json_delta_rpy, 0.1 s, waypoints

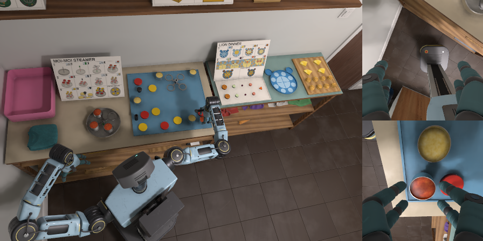R 193 -658 81, -1 0 -100, 85 -52 0, 53, tips 19 -35 131, 19 35 131, -19 35 131, -19 -35 131. L 328 178 348, 0 0 -100, 0 -100 0, 112, tips 19 66 131, 19 -66 131, -19 -66 131, -19 66 131. Base. Camera -140 132 1607, 24 -38 -89, -65 -74 14

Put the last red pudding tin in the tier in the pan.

{"right": {"position": {"x": -0.1, "y": 0.5, "z": -19.1}, "rotation": {"roll": 0.0, "pitch": -0.1, "yaw": 0.0}, "index": {"index_x": 0.0, "index_y": 0.9, "index_z": 0.0}, "middle": {"middle_x": 0.0, "middle_y": 0.2, "middle_z": 0.0}, "ring": {"ring_x": 0.0, "ring_y": -0.6, "ring_z": 0.0}}, "left": {"position": {"x": 0.1, "y": 0.1, "z": 0.0}, "rotation": {"roll": -0.1, "pitch": 0.0, "yaw": 0.0}}, "base": {"forward": -0.1, "left": 0.6, "turn_left": 0.0}}
